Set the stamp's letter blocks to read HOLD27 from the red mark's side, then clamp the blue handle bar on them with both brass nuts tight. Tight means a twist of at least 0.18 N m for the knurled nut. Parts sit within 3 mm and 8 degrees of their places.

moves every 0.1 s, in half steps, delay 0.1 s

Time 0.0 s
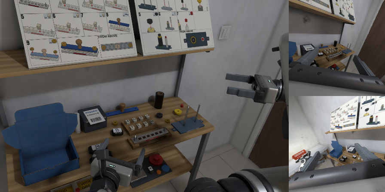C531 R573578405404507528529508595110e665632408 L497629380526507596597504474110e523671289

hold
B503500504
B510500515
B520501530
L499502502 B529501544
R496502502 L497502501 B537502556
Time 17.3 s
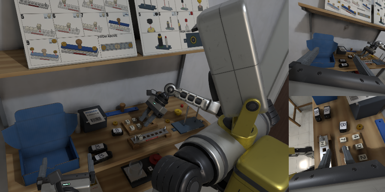C531 R516677477445577468451500587037e612647468 L457629364474507596597504526110e525671298

R523504605
R520506598
R513512567500500500500
R506518531
R503516509
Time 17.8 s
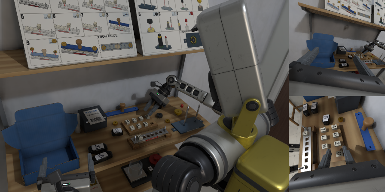C531 R520679497444576467450501587037e608643471 L457629364474507596597504526110e525671298

R501510503
hold
hold
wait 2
R500506500
R501514498
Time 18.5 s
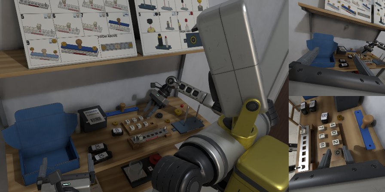C531 R520681497444576468451501587037e608643471 L457629364474507596597504526110e525671298

R501524498
R500526500
R498520499
R498512499
R500504500502500501500
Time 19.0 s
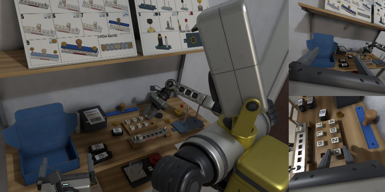C531 R520686497444576468451501587037e607645470 L457629364474507596597504526110e525671298

hold
R502500501500500500500
R500500500500500500463
hold
hold
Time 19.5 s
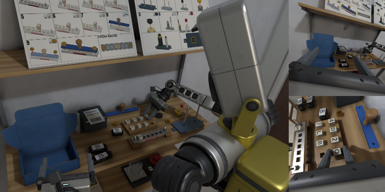C531 R520686497444576468450500587028e607645470 L457629364474507596597504526110e525671298

hold
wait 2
R500488500
R500472500
R499450494
R498440484
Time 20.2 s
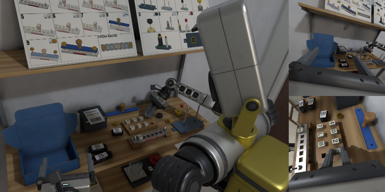C531 R520681497444576468451500587023e608643470 L457629364474507596597504526110e525671298

R495454453e518504498
R492478422
R491496402
R492500398
R490500397
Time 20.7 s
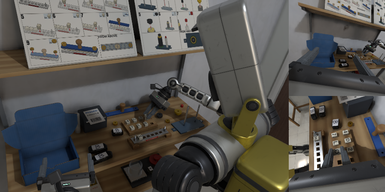C531 R518675477444577469451499587023e615647468 L457629364474507596597504526110e525671298

R489500398
R491506407
R494510423
R496518456
R498522484
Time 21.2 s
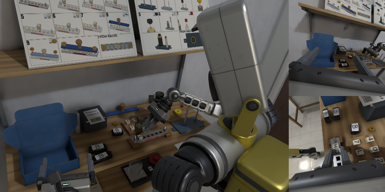C531 R516676456444576468451500587023e617651465 L457629364474507596597504526110e525671298

R501520498
R499510502
hold
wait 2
R500504500
R499508502
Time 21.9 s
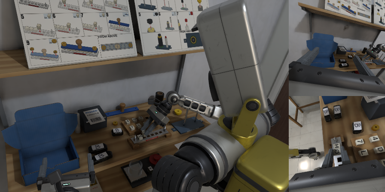C531 R516679456444576468451500587023e617652464 L457629364474507596597504526110e525671298

R499514502
R500518500
R500520500
R500518500
R500512500
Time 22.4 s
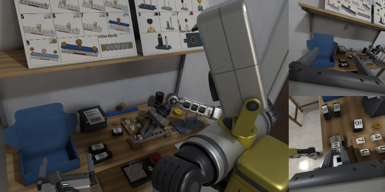C531 R516684456444576468450500587023e617653463 L457629364474507596597504526110e525671298

R500508500
hold
hold
hold
R500500500500500500511
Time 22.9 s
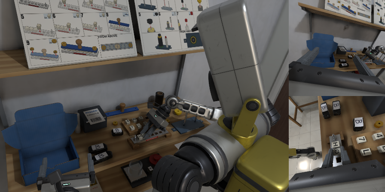C531 R516685456444576468451500587023e617654463 L457629364474507596597504526110e525671298

hold
hold
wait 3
R500478500
R498460506500500500503
R489460534
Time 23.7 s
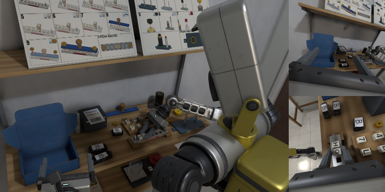C531 R516682456444576468450500587034e617652464 L457629364474507596597504526110e525671298

R479476563
R472490585
R471502589499500497500
R480512561
R491518528
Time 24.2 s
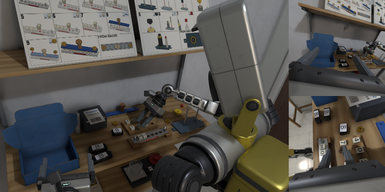C531 R511678472444577468451501587037e609648467 L457629364474507596596504526110e525671298

R497516508
R499508502
R500504500
hold
hold
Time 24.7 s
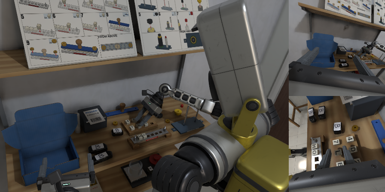C531 R509681476445577468451501587037e606648467 L457629364474507596597504526110e525671298

hold
R500506500
R500514500
R500522500
R500526500502500501500
R501520498
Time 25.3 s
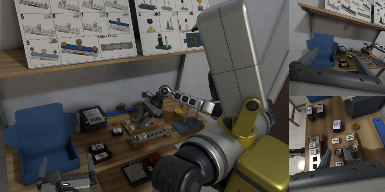C531 R509684476445577468451500587037e606649467 L457629364474507596597504526110e525671298

R501512498
hold
hold
R500500500500500500463
hold
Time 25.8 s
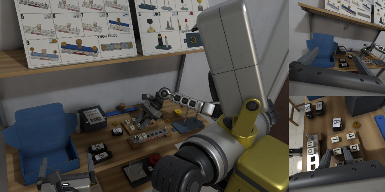C531 R510686476444577468451500587032e607650466 L457629364474507596597504526110e525671298

hold
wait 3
R500486500e498502499
R500470500
R503450495
R510438485
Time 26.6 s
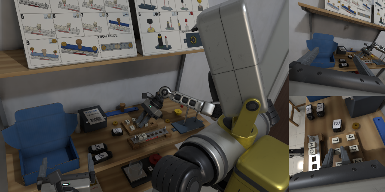C531 R510682476444577469451500587023e607649467 L457629364474507596597504526110e525671298

R529454457
R546482432
R552502427
R546510435
R528520459
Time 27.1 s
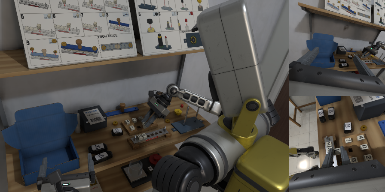C531 R519675462444577469451499587023e620649466 L457629364474507596597504526110e525671298

R510524485
R501520498
hold
hold
hold
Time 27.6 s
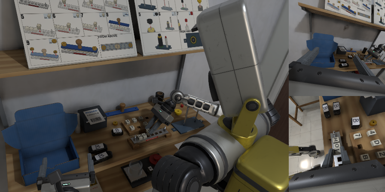C531 R522679459444577468451500587023e622651465 L457629364474507596597504526110e525671298

R499504502
R499506502
R500514500
R500520500
R500522500
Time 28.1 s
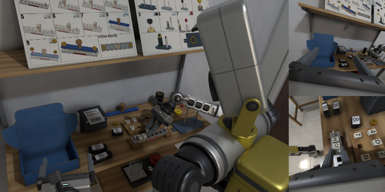C531 R521681459444577468451500587023e622651464 L457629364474507596597504526110e525671298

R500520500
R500514500
R500508500
hold
hold
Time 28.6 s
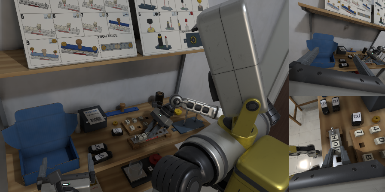C531 R521685459444577468451500587023e622652463 L457629364474507596597504526110e525671298

R500500500500500500511
hold
hold
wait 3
R500478500
R496458507500500500503
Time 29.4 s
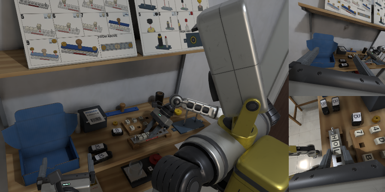C531 R521685459444577468451500587034e622652464 L457629364474507596597504526110e525671298

R480460533
R462478559499500502500
R447490578
R441498588499500502500
R441500591
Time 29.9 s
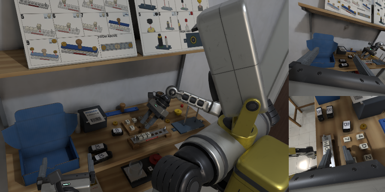C531 R514678470444576468450500587037e613649467 L457629364474507596596504526110e525671298

R444504586
R464510557
R482518527
R494518508
R498510503
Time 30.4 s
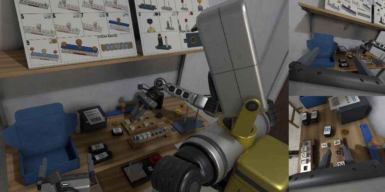C531 R503680487443576467450500587037e596643469 L457629364474507596596504526110e525671298

hold
R500500500499500502500
R500500500
hold
R500502500
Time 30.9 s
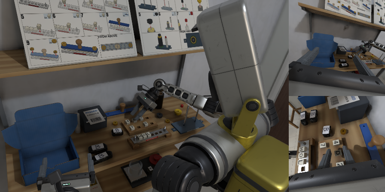C531 R503681487443575467450500587037e596644468 L457629364474507596597504526110e525671298

R500506500
R500514500
R500522500
R501526498
R501520498
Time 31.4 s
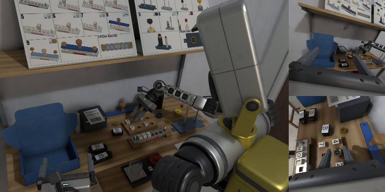C531 R503683487443575467450500587037e596644468 L457629364474507596597504526110e525671298

R500512500
hold
hold
R500498500500502500463
hold
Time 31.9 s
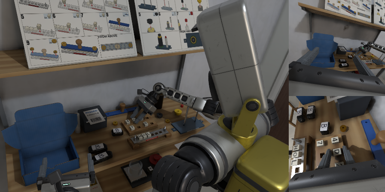C531 R503686487443575467450500587037e595645467 L457629364474507596597504526110e525671298

hold
hold
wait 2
R500484500
R503464499e502496504
R512440493
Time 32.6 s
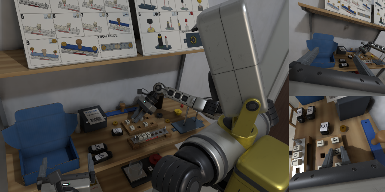C531 R503685487443575468451500587023e596645467 L457629364474507596597504526110e525671298

R524430482
R546440464
R562464441
R560494422
R551514414
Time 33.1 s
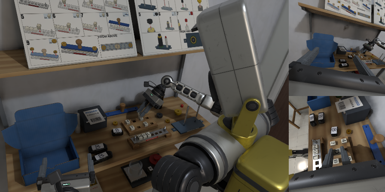C531 R513671478442575469452499587023e612646469 L457629364474507596597504526110e525671298

R557524420
R566528434
R547530462
R517530485
R501522498
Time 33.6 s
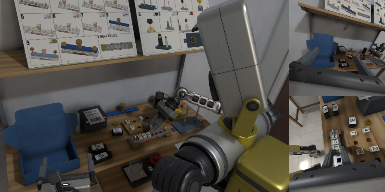C531 R527677462442575468451500587023e628649465 L457629364474507596597504526110e525671298

R500512500
hold
hold
hold
R500502500
R500506500
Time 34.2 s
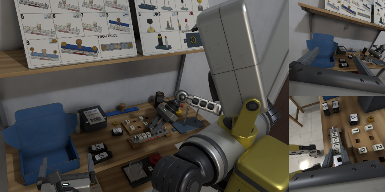C531 R527679462443575468451500587023e628650464 L457629364474507596597504526110e525671298

R500512500
R500518500
R500520500
R500520500
R500514500
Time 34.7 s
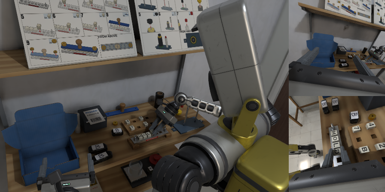C531 R527683462443575468451500587023e628651463 L457629364474507596597504526110e525671298

R500508500
hold
hold
hold
R500500500500500500511
hold
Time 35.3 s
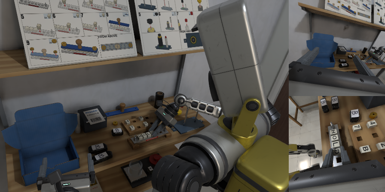C531 R527685462443575468451500587024e628651463 L457629364474507596597504526110e525671298

hold
hold
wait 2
R500478500
R497460505500500500503
R484462535
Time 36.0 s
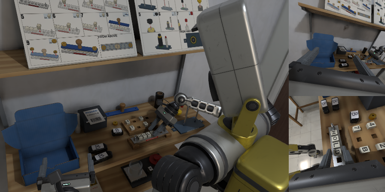C531 R526682462443575468451500587034e628651463 L457629364474507596597504526110e525671298

R469476564
R457490585501500498500
R453498594
R451500597
R454502592
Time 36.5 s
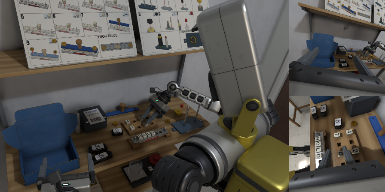C531 R517678481443576468451500587037e615647468 L457629364474507596596504526110e525671298

R470512562
R487520530
R496518509
hold
hold
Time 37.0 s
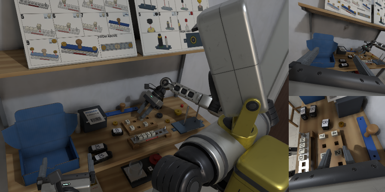C531 R512681492443576468451500587037e602643470 L457629364474507596597504526110e525671298

R500502500
hold
hold
R501506498500498500500
R501514498
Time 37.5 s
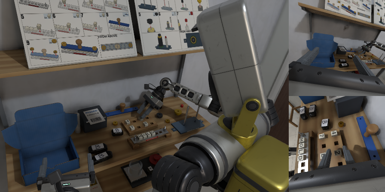C531 R512681492443576468451500587037e602644470 L457629364474507596597504526110e525671298

R501522498
R500526500
R500520500
R500512500
hold
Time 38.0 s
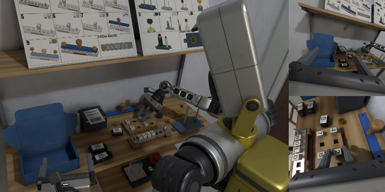C531 R512686492443576468450500587037e602645469 L457629364474507596597504526110e525671298

hold
R500498500500500500463
hold
hold
hold
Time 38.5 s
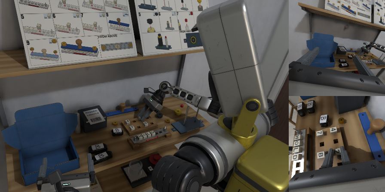C531 R512686492443576468450500587023e602645469 L457629364474507596597504526110e525671298

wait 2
R500486500
R502468501
R505444496e510492507
R513432485
R532448456
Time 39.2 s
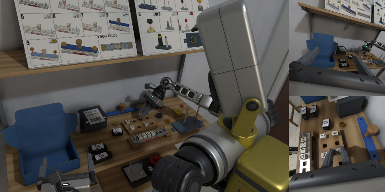C531 R513676491443576468451500587023e604643470 L457629364474507596597504526110e525671298

R551474428
R558496411
R557506408
R557516416
R556520432
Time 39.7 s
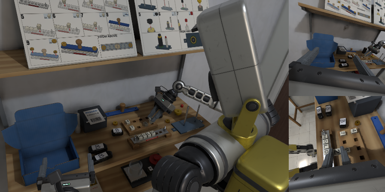C531 R526673472443576469451499587023e622646468 L457629364474507596597504526110e525671298

R537526460
R513528485
R499520497
R500510500
hold
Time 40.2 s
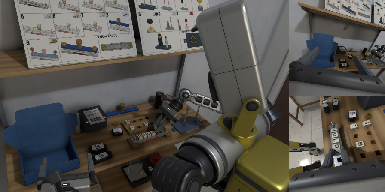C531 R532679465443576468450500587023e632648464 L457629364474507596597504526110e525671298

hold
hold
R500502500
R500506500
R500514500500502500500
R500520500
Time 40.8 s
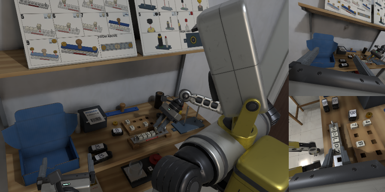C531 R532681465443576468451500587023e632648464 L457629364474507596597504526110e525671298

R500520500
R500520500
R500514500
R500508500
hold
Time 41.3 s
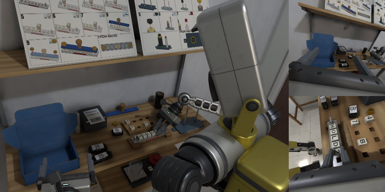C531 R532685465443576468451500587023e632649463 L457629364474507596597504526110e525671298

hold
hold
R500500500500500500511
hold
hold
hold
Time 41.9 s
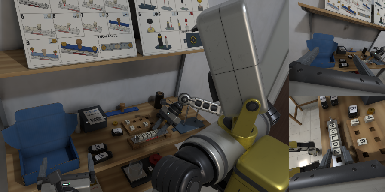C531 R532685465443576468451500587034e632649463 L457629364474507596597504526110e525671298

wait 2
R500478500
R494460501500500500503
R467462506502500497500
R436476512503500492500
R413490518504500491500
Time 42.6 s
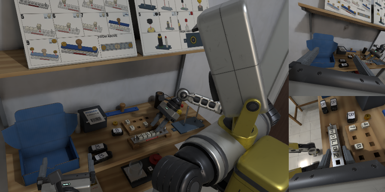C531 R527679466444577469451500587037e629648465 L457629364474507596597504526110e525671298

R402498520507500490500
R400502519508500488500
R407502519507500490500
R438510513504500493500
R471518507
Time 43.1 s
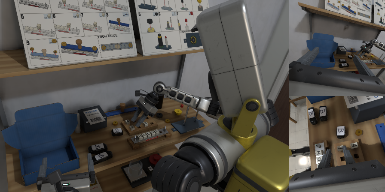C531 R503678471452583472451501587037e600646468 L456629364474507596596504526110e525671298

R493516503
R499510502
hold
hold
hold
